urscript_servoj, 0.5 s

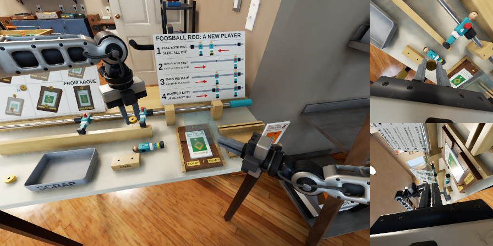R joints 77 58 -116 118 -94 -23 76, 431 -64 113, 50 86 -12, -14 -6 -99, 5. L joints 103 48 -102 98 -82 86 93, 462 226 148, 0 0 -100, 69 -72 0, 24. Torso joints 419. Base. Head 7 42. Camera 123 11 458, 73 10 -67, 13 -99 0
servoj([1.3392, 1.0159, -2.0249, 2.0536, -1.6492, -0.4001, 1.3246]) # right
rq_move(242) # right
servoj([1.7912, 0.8374, -1.7886, 1.7182, -1.4331, 1.4994, 1.6212]) # left
rq_move(199) # left
set_torso([0.419])
set_base([0.000, 0.000, 0.0000])
set_head([0.1308, 0.7382])

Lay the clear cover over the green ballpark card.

servoj([1.3035, 0.9625, -2.0837, 1.9621, -1.8276, -0.4794, 1.4935]) # right
rq_move(254) # right
servoj([1.7687, 0.6942, -1.7656, 1.6286, -1.4270, 1.4935, 1.6076]) # left
rq_move(225) # left
